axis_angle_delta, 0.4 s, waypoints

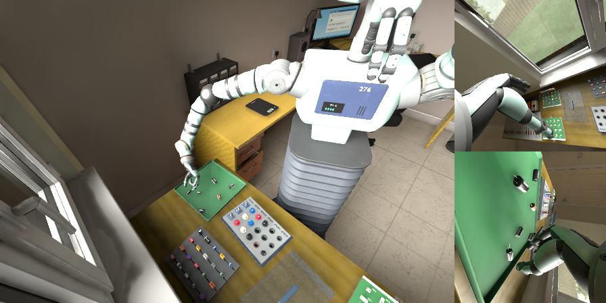R 269 -584 48, 68 -18 -71, 26 97 0, 20, tips 12 17 105, 12 62 106, 5 36 62. L 399 -80 740, 0 0 -100, -100 0 0, 81, tips 13 10 103, 18 -89 104, 3 -90 105. Base. Camera 777 -187 875, -67 -25 -70, -30 95 -5

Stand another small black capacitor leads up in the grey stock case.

right position: -0.1 -0.3 -0.2; rotation: -0.83 -0.12 -0.54 0.3; gripper: 2.0; thumb: 0.0 0.0 0.0; index: 0.0 0.0 0.0; middle: 0.0 0.0 0.0
left position: 0.0 0.0 0.0
base: 0.0 0.0 0.0
